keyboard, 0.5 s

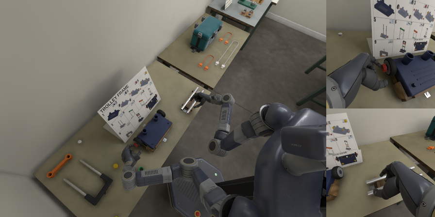R 310 925 581, -60 77 -23, -35 0 94, 28, tips 15 17 125, 15 76 125, 6 43 74, -10 40 66, -21 39 60. L -67 965 254, 47 69 54, 81 -9 -59, 28, tips 15 -19 125, 14 -80 126, 6 -43 74, -10 -40 66, -22 -39 59. Base. Camera 1016, 9 87 49, 99 -10 0

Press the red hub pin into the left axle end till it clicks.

R> a1 s1 x1 L> d13 r1 w8 x24 thumb 1 -13 -2 index 1 9 -1 middle 0 0 -4 ring 0 0 -5 little 1 0 -3 B 0 0 0.1
